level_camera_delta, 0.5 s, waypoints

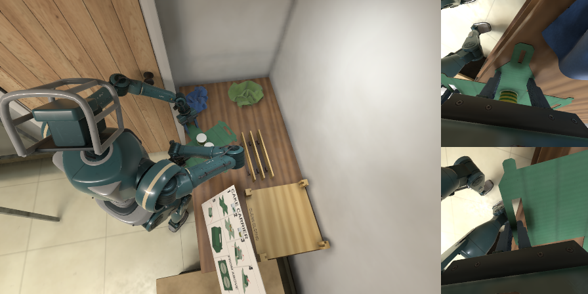R -176 1170 410, 0 100 -1, 79 1 61, 13. L -124 1162 640, 26 90 -35, 79 1 61, 55. Base. Camera 1179, 4 91 41, 100 -4 0

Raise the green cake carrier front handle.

R517440513470500539487 L499503500500500501501 B500500500
